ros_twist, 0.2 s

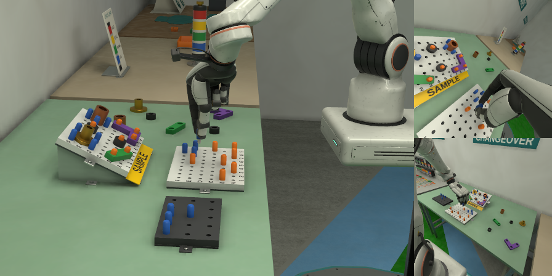R 544 222 105, 0 1 -100, 24 -97 -1, 1, tips 22 50 176, 23 80 178, 9 64 90, -14 60 80, -31 59 72. Camera 595 1799 591, -4 -95 -31, -100 3 3

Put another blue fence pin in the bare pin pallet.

twist: {linear: {x: -0.045, y: -0.208, z: -0.027}, angular: {x: 0.00, y: 0.00, z: -0.40}}
gripper: {position: 0.000}
thumb: {thumb_x: 0.000, thumb_y: 0.000, thumb_z: 0.000}
index: {index_x: 0.000, index_y: 0.000, index_z: 0.000}
middle: {middle_x: 0.000, middle_y: 0.000, middle_z: 0.000}
ring: {ring_x: 0.000, ring_y: 0.000, ring_z: 0.000}
little: {little_x: 0.000, little_y: 0.000, little_z: 0.000}
